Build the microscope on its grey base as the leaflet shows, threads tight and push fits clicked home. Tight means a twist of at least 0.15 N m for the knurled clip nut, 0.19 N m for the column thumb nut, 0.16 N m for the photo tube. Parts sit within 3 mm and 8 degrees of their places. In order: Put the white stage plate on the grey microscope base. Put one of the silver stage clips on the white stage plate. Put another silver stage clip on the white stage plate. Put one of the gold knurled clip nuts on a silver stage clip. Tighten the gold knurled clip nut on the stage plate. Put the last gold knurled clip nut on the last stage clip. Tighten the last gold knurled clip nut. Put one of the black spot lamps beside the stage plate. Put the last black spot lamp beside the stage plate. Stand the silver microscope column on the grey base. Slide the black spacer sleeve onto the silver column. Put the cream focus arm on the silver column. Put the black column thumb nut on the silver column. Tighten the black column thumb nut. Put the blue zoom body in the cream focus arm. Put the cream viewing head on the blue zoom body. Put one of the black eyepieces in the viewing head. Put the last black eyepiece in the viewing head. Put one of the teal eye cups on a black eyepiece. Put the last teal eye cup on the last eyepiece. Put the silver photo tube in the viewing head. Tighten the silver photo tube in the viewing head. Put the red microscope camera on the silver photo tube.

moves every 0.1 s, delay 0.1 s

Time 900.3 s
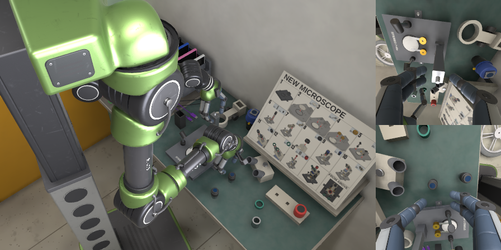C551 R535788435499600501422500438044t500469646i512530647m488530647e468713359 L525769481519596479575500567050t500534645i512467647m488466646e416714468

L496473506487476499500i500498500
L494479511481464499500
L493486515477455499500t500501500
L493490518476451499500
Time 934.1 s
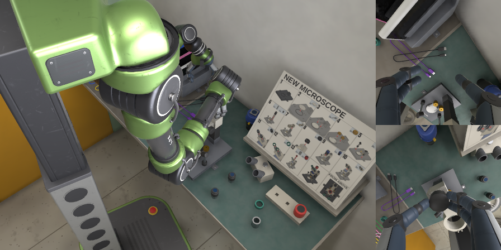C551 R525764481502600502532501405031t500476644i512523646m488524646e487712388 L513773534500600500600500491066t500542645i512459647m488459647e434714476

hold
hold
R500500499
hold
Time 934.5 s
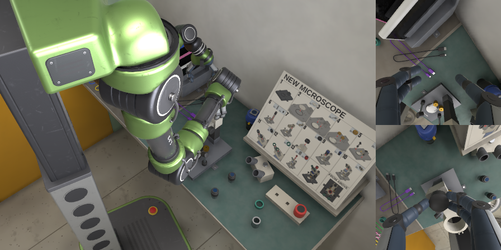C551 R525765481502600502532501405031t500475645i512523646m488524646e487712388 L513773534500600500600500491066t500542645i512459647m488459647e434714476

hold
R501499498t500511497i500491497m500490497
R501500496500500500500t500503499i500497499m500497499
R501500495t500499500i500501500m500501500
R501500494499500500500t500499500i500503500m500503500
R502500493t500498499i500504500m500504500
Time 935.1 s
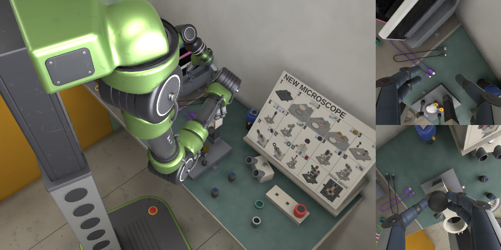C551 R525765481502600502532501405035t500472645i512523646m488524646e487712388 L513773534500600500600500491066t500542645i512459647m488459647e434714476

R502501492t500498499i500506500m500506500
R501501492499500500500t500489500i500514500m500513500
R501501492t500479500i500521500m500520500
R501501493498500500500t500476499i500520500m500519500
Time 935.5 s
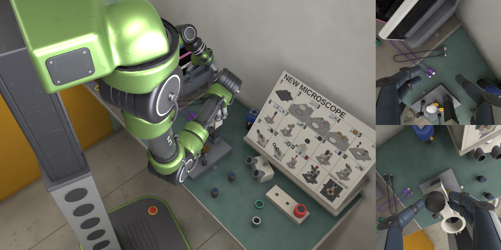C551 R526765479502600501532500405048t500465645i512530646m488531646e487712387 L513773534500600500600500491066t500542645i512459647m488459647e434714476

R501500494t500488500i500513500
R500500494t500498500
R500500494499500500500t500503501
R500500494
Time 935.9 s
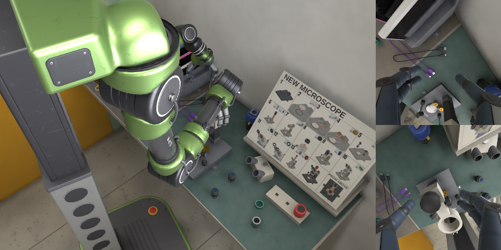C551 R526765477502600499532499405086t500446645i512549646m488549646e487712387 L513773534500600500600500491066t500542645i512459647m488459647e434714476

R501500494498500500500t500502500
R501500494
R502500494
R506500494
